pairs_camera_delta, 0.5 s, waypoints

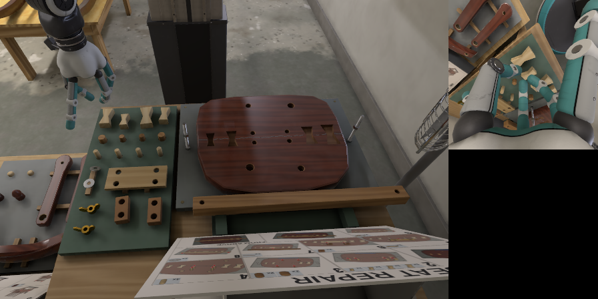R -326 -137 721, 0 61 79, 100 -5 4, 17, tips 0 -18 143, 110 -36 132, 9 13 144, -9 13 144, -110 -36 132. Base. Camera 1435, 1 -61 -79

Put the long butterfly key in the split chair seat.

position x=-2 y=+22 z=+33 rotation rx=-0.1 ry=+0.0 rz=+0.0 grip=+11 thumb thumb_x=+0 thumb_y=-5 thumb_z=+4 index index_x=+3 index_y=-1 index_z=-3 middle middle_x=+4 middle_y=+5 middle_z=+3 ring ring_x=-4 ring_y=+5 ring_z=+3 little little_x=-3 little_y=-1 little_z=-3 | base forward=+0 left=+0 turn_left=+0.0
